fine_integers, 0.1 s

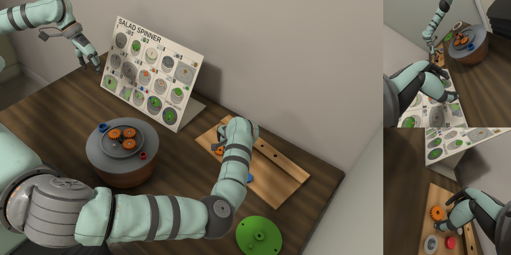R 603 -248 50, 0 0 -100, 64 77 0, 31, tips 12 10 105, 13 70 106, 5 37 62. L 465 206 226, 0 0 -100, -17 99 0, 24, tips 13 -14 104, 13 -64 105, 6 -36 62. Base. Camera -8 -572 878, 54 40 -74, 62 -78 3
60326,-24800,4972,-10633,-29544,-17,3091,1233,971,10462,1298,6979,10553,547,3666,6236,46478,20571,22631,2626,-31273,42,2371,1290,-1392,10448,1301,-6432,10494,558,-3614,6241,0,0,0

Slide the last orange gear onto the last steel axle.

60636,-24283,3708,-10633,-29544,-18,3109,1238,946,10461,1302,6993,10552,472,3683,6234,46478,20586,22626,2626,-31273,47,2417,1272,-1313,10468,1304,-6493,10494,559,-3616,6252,3,11,3
